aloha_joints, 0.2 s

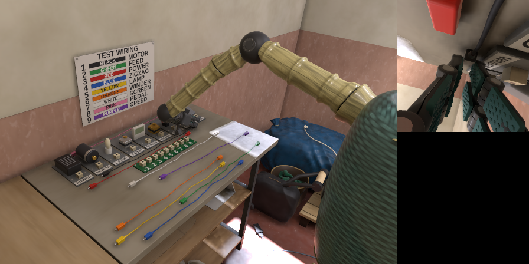R joints 108 17 15 72 -83 -83 -37, 846 -506 36, -19 -85 -50, 98 -22 0, 12. Torso joints 681. Base. Camera 239 750 773, 36 -79 -50, -89 -46 7
[1.892, 0.302, 0.265, 1.254, -1.453, -1.443, -0.640, 0.11, 0.681, 0.000, 0.000, 0.000]

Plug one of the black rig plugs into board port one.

[1.923, 0.304, 0.263, 1.277, -1.444, -1.442, -0.625, 0.00, 0.681, 0.000, 0.000, 0.000]
